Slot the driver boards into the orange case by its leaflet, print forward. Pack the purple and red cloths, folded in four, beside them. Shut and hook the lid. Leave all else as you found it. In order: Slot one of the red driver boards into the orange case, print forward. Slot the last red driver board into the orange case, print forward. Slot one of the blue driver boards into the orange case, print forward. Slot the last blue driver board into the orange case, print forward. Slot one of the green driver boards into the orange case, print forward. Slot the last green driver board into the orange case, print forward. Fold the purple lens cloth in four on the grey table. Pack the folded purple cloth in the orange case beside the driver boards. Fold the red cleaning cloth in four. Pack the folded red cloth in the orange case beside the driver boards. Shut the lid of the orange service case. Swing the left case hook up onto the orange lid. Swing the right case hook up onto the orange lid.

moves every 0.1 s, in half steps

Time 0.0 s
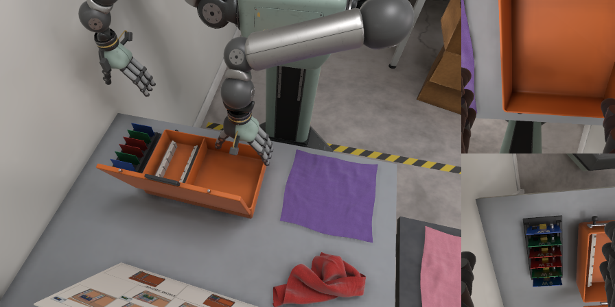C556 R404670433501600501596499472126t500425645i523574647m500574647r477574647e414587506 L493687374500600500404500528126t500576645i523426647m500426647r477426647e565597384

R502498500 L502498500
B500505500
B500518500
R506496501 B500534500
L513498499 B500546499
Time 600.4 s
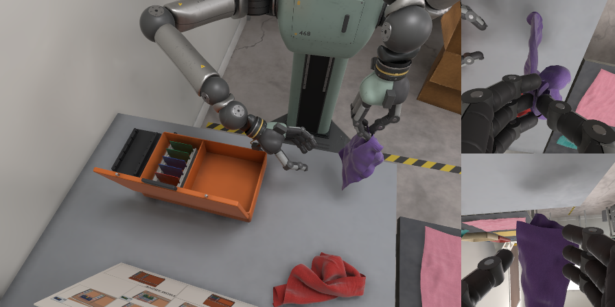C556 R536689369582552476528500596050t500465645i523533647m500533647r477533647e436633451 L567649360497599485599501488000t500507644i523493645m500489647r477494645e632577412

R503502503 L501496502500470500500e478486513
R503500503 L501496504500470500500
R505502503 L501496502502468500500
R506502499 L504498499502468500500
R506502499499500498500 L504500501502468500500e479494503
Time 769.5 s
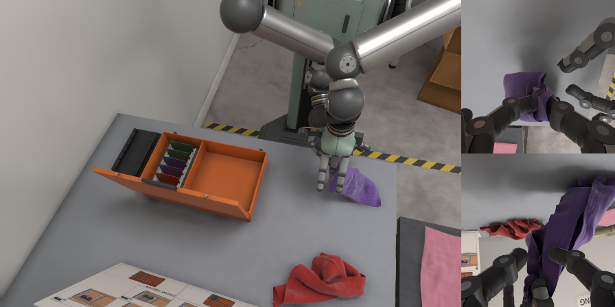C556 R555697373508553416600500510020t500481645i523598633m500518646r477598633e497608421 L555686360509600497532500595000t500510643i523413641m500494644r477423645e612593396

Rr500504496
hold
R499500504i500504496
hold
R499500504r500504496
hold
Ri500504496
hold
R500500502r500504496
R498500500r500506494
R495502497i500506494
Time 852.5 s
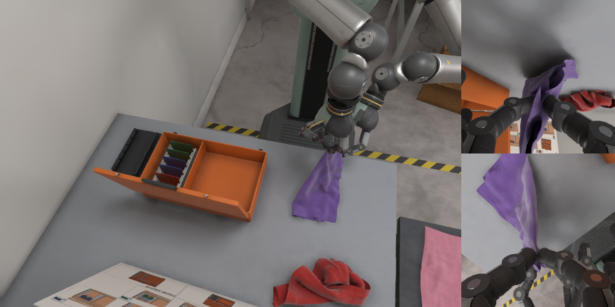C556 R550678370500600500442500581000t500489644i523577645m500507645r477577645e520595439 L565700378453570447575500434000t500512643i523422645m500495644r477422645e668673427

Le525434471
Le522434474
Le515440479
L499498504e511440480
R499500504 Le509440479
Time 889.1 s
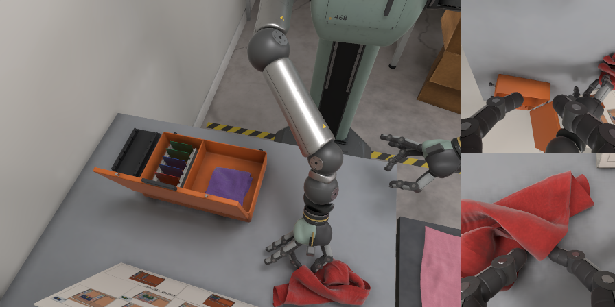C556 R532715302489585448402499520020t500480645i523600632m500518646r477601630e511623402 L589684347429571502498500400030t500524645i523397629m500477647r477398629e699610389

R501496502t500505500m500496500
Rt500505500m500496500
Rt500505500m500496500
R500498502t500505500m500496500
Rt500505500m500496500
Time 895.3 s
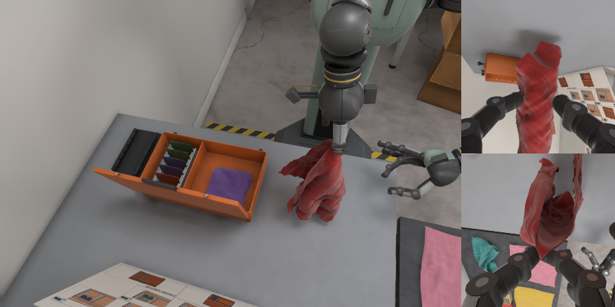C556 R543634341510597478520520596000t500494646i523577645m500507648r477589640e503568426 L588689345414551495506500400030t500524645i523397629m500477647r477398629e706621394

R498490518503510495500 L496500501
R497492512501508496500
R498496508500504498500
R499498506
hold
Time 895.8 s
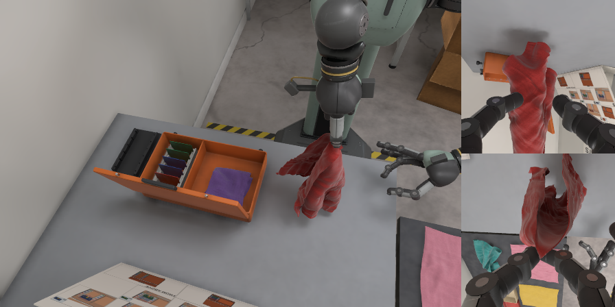C556 R543632344512597479526518595000t500494646i523577645m500507648r477589640e501568427 L588689345414550494506500400030t500524645i523397629m500477647r477398629e705621394

hold
hold
R497498503
hold
hold
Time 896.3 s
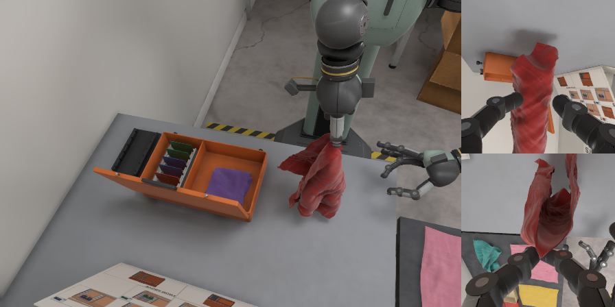C556 R543632344512597479526518595000t500494646i523577645m500507648r477589640e501568428 L588689345414550494506500400030t500524645i523397629m500477647r477398629e705621394

hold
hold
hold
hold
hold
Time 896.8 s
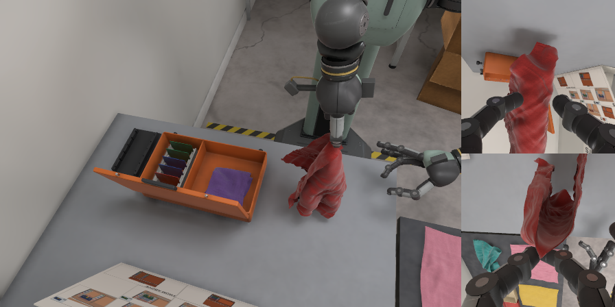C556 R543632344512597479526518595000t500494646i523577645m500507648r477589640e501568428 L588689345414550494506500400030t500524645i523397629m500477647r477398629e705621394

hold
hold
hold
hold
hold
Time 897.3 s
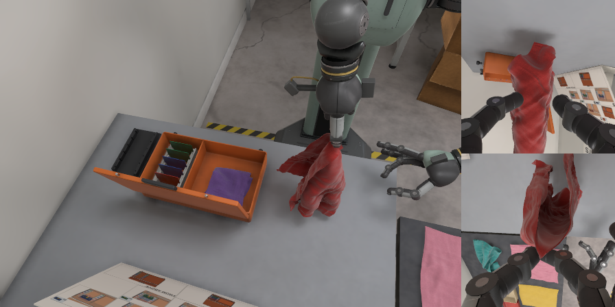C556 R543632344512597479526518595000t500494646i523577645m500507648r477589640e501568428 L588689345414550494506500400030t500524645i523397629m500477647r477398629e705621394

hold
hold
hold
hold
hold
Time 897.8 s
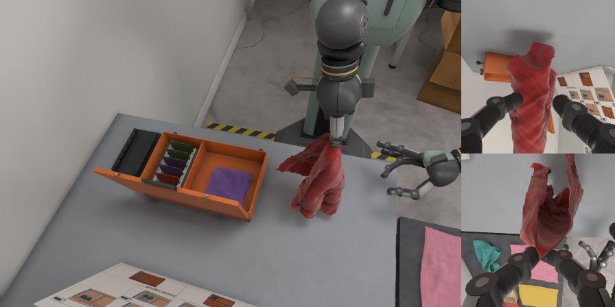C556 R543632344512597479526518595000t500494646i523577645m500507648r477589640e501568428 L588689345414550494506500400030t500524645i523397629m500477647r477398629e705621394

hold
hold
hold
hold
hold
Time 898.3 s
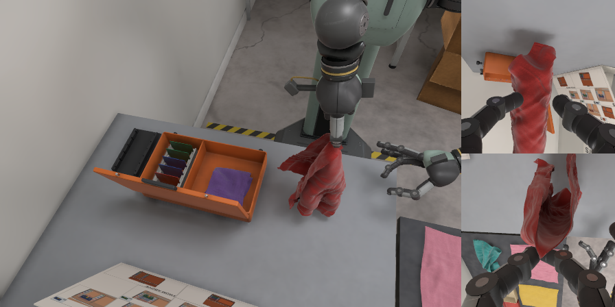C556 R543632344512597479526518595000t500494646i523577645m500507648r477589640e501568428 L588689345414550494506500400030t500524645i523397629m500477647r477398629e705621394

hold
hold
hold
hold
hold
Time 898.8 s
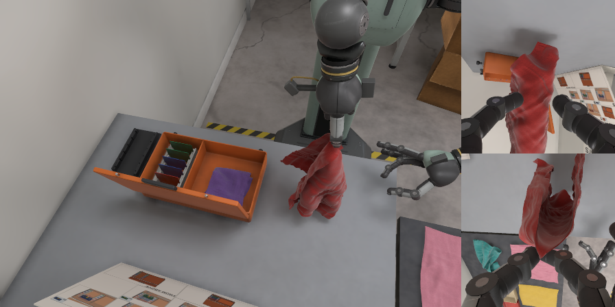C556 R543632344512597479526518595000t500494646i523577645m500507648r477589640e501568428 L588689345414550494506500400030t500524645i523397629m500477647r477398629e705621394

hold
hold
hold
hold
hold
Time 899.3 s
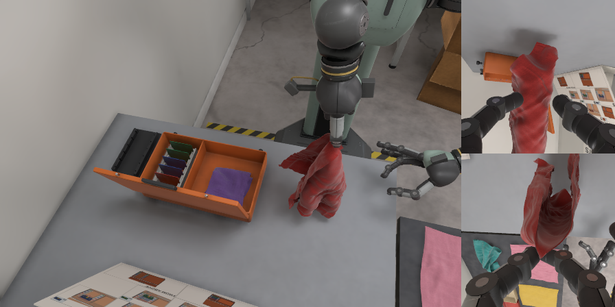C556 R543632344512597479526518595000t500494646i523577645m500507648r477589640e501568428 L588689345414550494506500400030t500524645i523397629m500477647r477398629e705621394

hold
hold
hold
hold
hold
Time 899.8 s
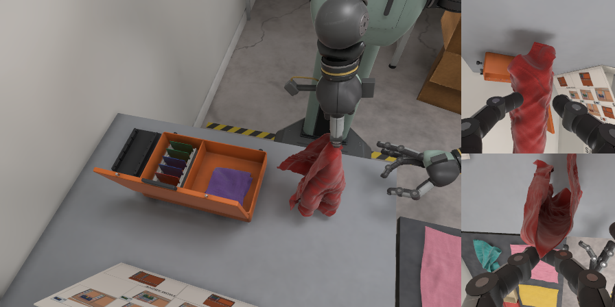C556 R543632344512597479526518595000t500494646i523577645m500507648r477589640e501568428 L588689345414550494506500400030t500524645i523397629m500477647r477398629e705621394

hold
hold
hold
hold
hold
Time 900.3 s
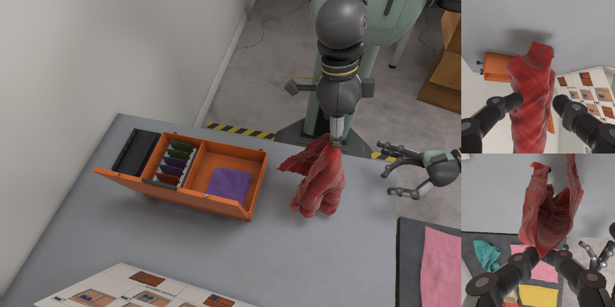C556 R543632344512597479526518595000t500494646i523577645m500507648r477589640e501568428 L588689345414550494506500400030t500524645i523397629m500477647r477398629e705621394

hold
R499498504500502500500 L499498504
R500498502500504500500 L499498506500498498500t500501500m500499500
R500498502500506498500 L496498507503494497500
R500498500500508498500e506498499 L495496511503492495500
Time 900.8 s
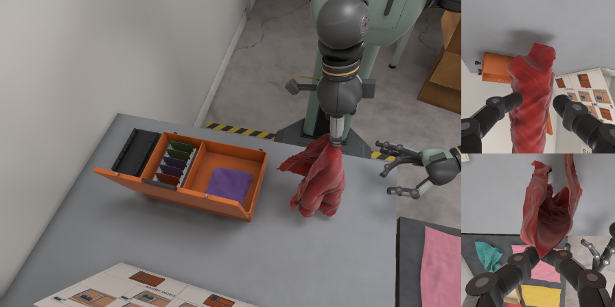C556 R543632343512597479529517594000t500494646i523577645m500507648r477589640e501568427 L588689346415552493509501400031t500525645i523397629m500476647r477398629e706621394

R498498500500512498500e510496500 L494498515502490492500
R500498500500514498500 L494496517502486490500
R502498499501516496500 L492496519505484489500
R501498494499520496500 L489496522505482487500
R499498494499522496500 L486496524506480485500
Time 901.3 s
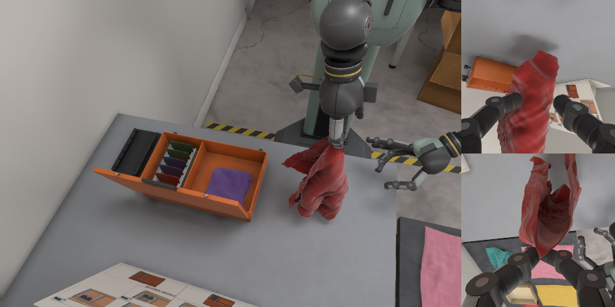C556 R543632342511597477544516588000t500494646i523577645m500507648r477589640e503568427 L586689350422561483524503403031t500525645i523397629m500476647r477398629e706619394

R499498496501524494500 L486496525508478483500
R501498496501524494500 L486496525508478483500
R501498494501524496500e514502493 L484496525506478483500
R501498494501524496500e517496498 L484494523506478483500
R503496495501524494500 L482494523506478483500
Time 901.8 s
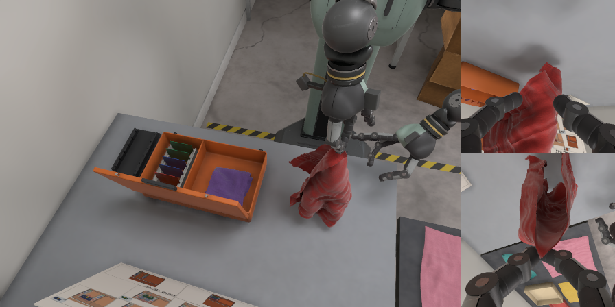C556 R544632339510597476563513576000t500494646i523577645m500507648r477589640e505568426 L582688356437573473544505410031t500525645i523397629m500476647r477398629e699613389

R501498496501524494500e514500495 L482494523506478483500
R499498494499524496500 L481494520508478483500
R501496494499524496500 L479494520508478483500e420446463
R501498496501522494500 L479496518506478483500e414446466
R501498494501524494500 L480494516506476483500
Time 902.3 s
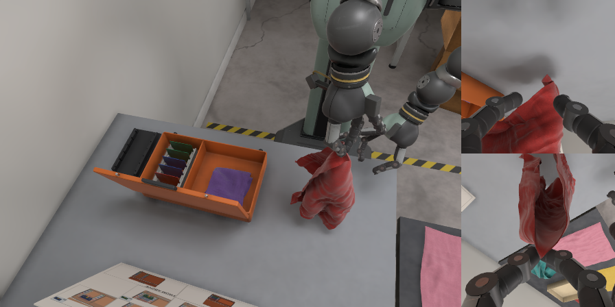C556 R545632337509596475579508561000t500494646i523577645m500507648r477589640e507568424 L578687360455583467562502421031t500525645i523397629m500476647r477398629e681601379

R501498494501524494500e514502493 L478494515506476485500
R503498495501524496500 L478494515502476490500
R501496496501524496500e515500495 L478494515496476499500
R503498497499524496500 L478494515491474502500
R501498494499524496500 L478494515489474504500
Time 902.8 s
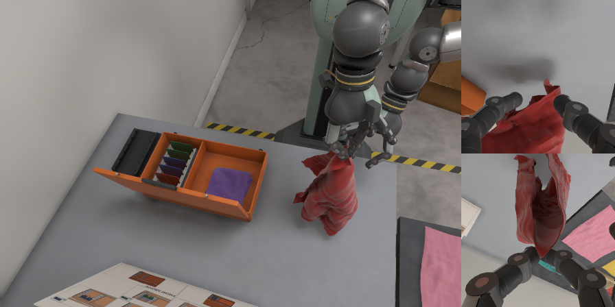C556 R546631335507596474591505541000t500494646i523577645m500508648r477589640e510568423 L572686363467584456578498438031t500525645i523397629m500476647r477398629e660592374

R501498494501522494500 L474494514489474504500
R501498494501524494500e520504492 L474494514488474506500
R503498495501524494500 L474492514488474506500
R503496497501524496500e520502494 L474490516488474506500e390464524
R503498497501524496500 L472488516488474506500e384452541
